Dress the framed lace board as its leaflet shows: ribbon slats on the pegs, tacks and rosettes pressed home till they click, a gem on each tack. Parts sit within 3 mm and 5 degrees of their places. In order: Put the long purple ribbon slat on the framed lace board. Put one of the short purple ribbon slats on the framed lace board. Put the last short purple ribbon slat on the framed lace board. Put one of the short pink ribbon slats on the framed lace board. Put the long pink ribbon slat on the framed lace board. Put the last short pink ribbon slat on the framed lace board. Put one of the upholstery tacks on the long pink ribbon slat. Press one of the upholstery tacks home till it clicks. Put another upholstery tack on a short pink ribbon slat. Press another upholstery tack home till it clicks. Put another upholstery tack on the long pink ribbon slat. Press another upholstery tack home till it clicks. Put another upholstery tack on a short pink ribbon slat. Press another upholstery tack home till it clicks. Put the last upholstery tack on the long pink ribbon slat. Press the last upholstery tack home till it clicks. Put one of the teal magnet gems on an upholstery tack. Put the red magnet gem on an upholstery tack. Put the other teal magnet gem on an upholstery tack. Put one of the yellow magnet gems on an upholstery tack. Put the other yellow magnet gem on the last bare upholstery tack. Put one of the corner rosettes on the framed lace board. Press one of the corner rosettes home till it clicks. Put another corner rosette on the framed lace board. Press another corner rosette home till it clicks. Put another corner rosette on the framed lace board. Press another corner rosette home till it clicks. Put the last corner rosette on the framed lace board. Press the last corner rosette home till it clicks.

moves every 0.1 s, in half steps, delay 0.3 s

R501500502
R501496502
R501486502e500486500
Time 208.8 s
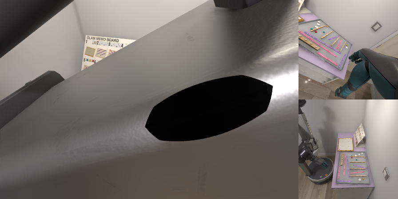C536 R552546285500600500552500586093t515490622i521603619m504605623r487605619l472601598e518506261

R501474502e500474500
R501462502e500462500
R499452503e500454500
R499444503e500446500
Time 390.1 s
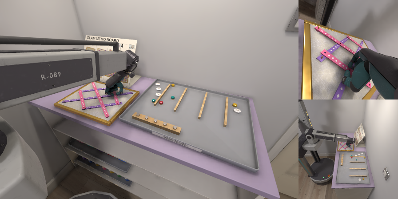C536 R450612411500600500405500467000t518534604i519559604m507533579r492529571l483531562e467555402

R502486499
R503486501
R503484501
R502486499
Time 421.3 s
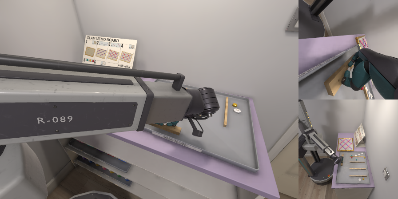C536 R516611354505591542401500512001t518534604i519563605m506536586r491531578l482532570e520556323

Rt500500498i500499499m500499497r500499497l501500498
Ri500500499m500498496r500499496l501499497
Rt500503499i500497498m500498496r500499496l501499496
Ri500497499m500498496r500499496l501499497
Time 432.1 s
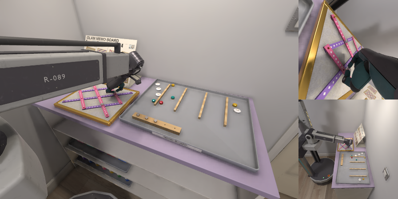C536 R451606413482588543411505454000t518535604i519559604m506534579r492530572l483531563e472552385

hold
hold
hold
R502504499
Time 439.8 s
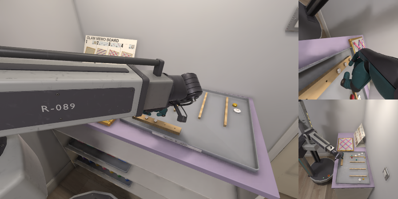C536 R505603360505591542401500511007t517529604i518566605m506536587r491532579l482532570e509549329

hold
hold
hold
hold
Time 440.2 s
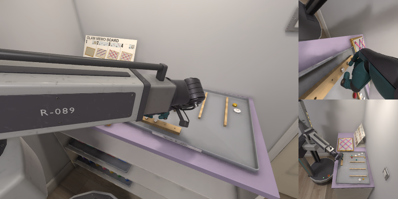C536 R506605358505590542401500512007t517529604i518566605m506536587r491532579l482532570e511551326

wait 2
R501506502
R501512502
R501516502
R501516502
R501516502
R503518501
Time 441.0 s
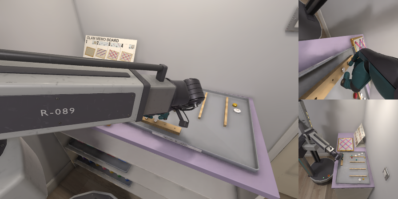C536 R506606359505590542401500512007t517529604i518566605m506536587r491532579l482532570e511552326

R503516501
R501512502
R501506502
hold
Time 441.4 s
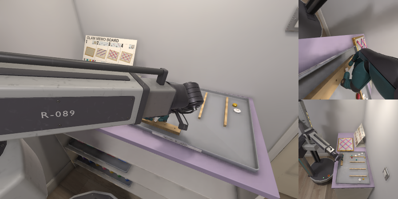C536 R506609359505590542401500512007t517529604i518566605m506536587r491532579l482532570e511555327

hold
Rt500503500i500497500
Rt500505500i500496500
hold
Ri501496499
Rt500502500i501495499
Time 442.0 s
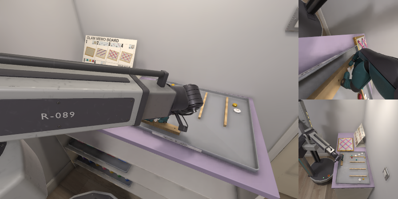C536 R506611359505590542401500512007t517529604i518566605m506536587r491532579l482532570e511556327

hold
Rt500499500i500500501
Rt501500499i500499500m500500498r500499497l500500499
Ri500499499m500499496r500499496l501500497
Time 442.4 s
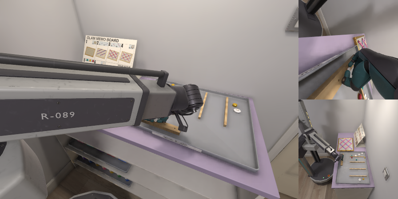C536 R506611359505590542401500512000t517534604i519561604m506536587r491532579l482532570e511556327

Rt500502499i500497499m500498496l501499497
Rm500498496r500499496l501499496
Rm500499496r500499496
Rr500499496l501500498
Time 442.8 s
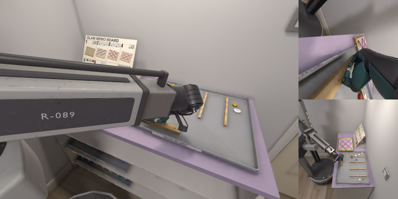C536 R506611359505590542401500512000t518533603i519560604m506536585r491531577l482532569e511556327

R501500502m500499497r500499496l501500499
R501498502
R501496502
R501494502
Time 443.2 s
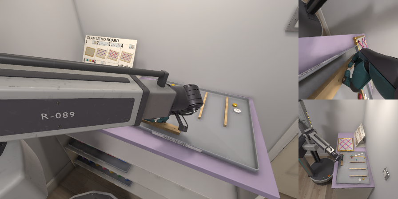C536 R506611359505590542401500512000t518534604i519560604m506534580r491530573l483531565e511556327

R500492500
R500488500
R503486501
R501482502
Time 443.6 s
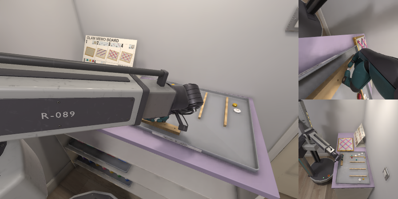C536 R506610359505590542401500512000t517534604i519559604m506533579r491529572l483531564e511555327

R501480502
R500476500
R495470504500498500500
R485460512498496501500
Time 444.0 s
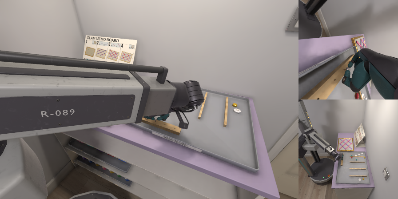C536 R506607359505590542401500512000t517534604i519559604m506533579r491529572l483531564e511553327

R465466525498492501500
R439482543498486501500
R418496555498482501500
R411500560498480501500
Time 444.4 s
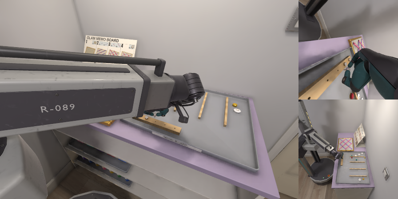C536 R505601360504591542401500511000t517534604i519559604m506533579r491529572l483531564e509547328

R411502560500478500500
R412502561501478502500
R412500561501480502500
R411500560501480502500
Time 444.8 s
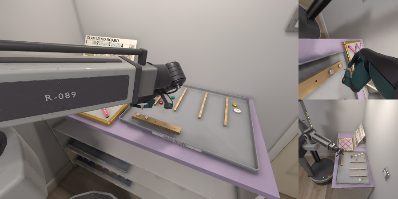C536 R489598369500591540400501499000t517534604i519559604m506533579r491529572l483531564e498545338

R411500560501480502500
R411500560501480502500
R411500560501480502500
R411500560503480503500
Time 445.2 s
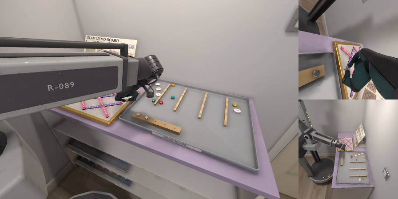C536 R470598382494592540401501484000t517534604i519559604m506533579r491529572l483531564e484545352

R412500561503480503500
R412500561503480503500
R415500558503480501500
R421500554503482501500
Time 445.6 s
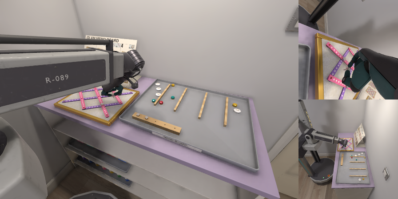C536 R451598394488592538405501470000t517534604i519559604m506533579r491529572l483531564e470545365

R442510540503486503500
R468526524503492503500
R487530511501496502500
hold
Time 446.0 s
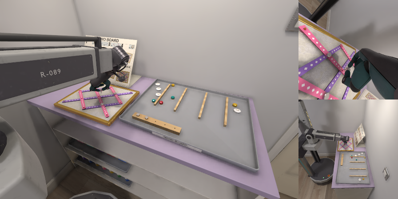C536 R433598405483591537410501457000t517534604i519559604m506533579r491529572l483531564e456545379

R503504501
hold
hold
hold
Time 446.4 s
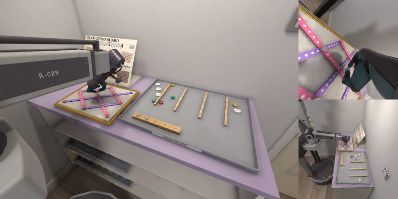C536 R428603408481591537412500453000t517534604i519559604m506533579r491529572l483531564e453549383

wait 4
R504506499
R506512498
R506514498
R504512499
